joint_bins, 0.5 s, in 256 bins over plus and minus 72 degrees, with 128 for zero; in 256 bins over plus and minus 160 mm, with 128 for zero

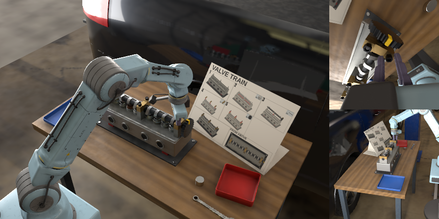R joints 29 34 19 90 -32 69 21, 583 -159 191, 0 -1 -100, -72 -70 0, 21. Torso joints 492. Base. Camera -224 -666 1030, 63 44 -64, 57 -82 0

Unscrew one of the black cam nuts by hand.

113 127 103 126 144 128 221 75 128 128 128 128
